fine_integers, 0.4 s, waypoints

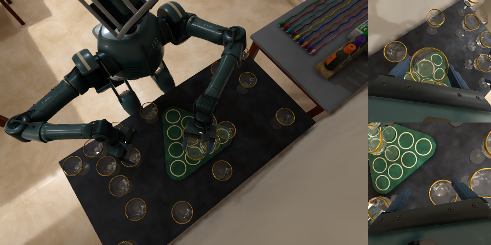R 402 -254 163, 36 23 -91, 54 -84 0, 104. L 561 -60 225, 36 -44 -82, -77 -64 0, 87. Base. Camera 665 -207 1044, -26 21 -94, 61 79 1
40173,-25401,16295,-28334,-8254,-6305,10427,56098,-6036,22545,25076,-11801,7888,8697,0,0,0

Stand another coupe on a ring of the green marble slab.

38793,-29873,16270,-28674,-7586,-6294,10427,55911,-6064,17547,25077,-11793,7890,8204,-19,1,-1
